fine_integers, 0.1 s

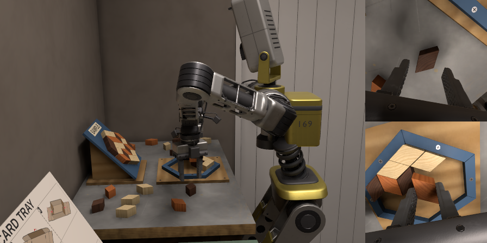R 302 -91 86, -1 0 -100, -11 99 0, 32. L 314 111 65, 0 0 -100, -90 -45 0, 54. Base. Camera 240 1313 538, 8 -97 -23, -100 -8 -2
30206,-9141,8582,1656,-31310,-34,3153,31447,11062,6461,26693,-16541,58,5353,0,0,0

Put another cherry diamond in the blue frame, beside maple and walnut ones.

30209,-9142,7482,1650,-31278,-42,2853,31446,11052,5661,26689,-16700,3,5412,-3,0,0
